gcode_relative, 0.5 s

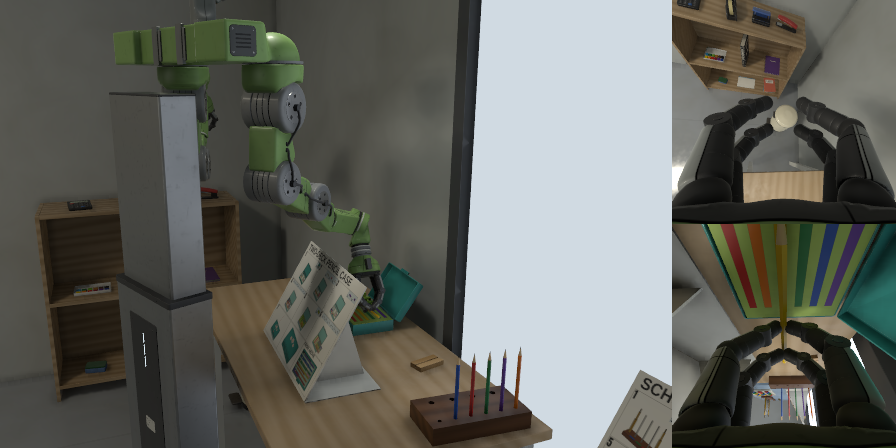R 437 -167 842, -19 -43 -88, 91 -41 0, 2, tips 19 -9 147, 18 9 147, -18 5 146, -18 -6 145. L 379 621 1321, 42 61 -67, 90 -35 25, 25, tips 18 21 147, 18 -20 147, -18 -20 147, -18 20 147. Base. Camera -743 -1280 1489, 66 71 -24, 73 -68 0

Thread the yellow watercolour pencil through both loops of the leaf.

T1 G91 G1 X8.1 Y19.2 Z-19.8 A0.1 B0.2 C0.0 S0.0
T2 G91 G1 X0.1 Y0.0 Z0.0 A0.0 B0.0 C0.0 S25.1
